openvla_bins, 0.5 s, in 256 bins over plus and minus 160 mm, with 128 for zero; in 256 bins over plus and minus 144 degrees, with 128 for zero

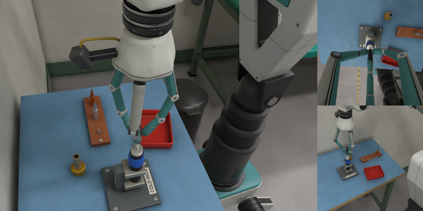R -34 45 484, -10 69 71, 13 -70 70, 9, tips 0 -10 200, 9 6 200, -10 6 200. Camera 565, 10 -70 -71

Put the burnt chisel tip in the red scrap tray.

130 115 116 128 128 128 0 128 136 124 118 123 123 138 123 123
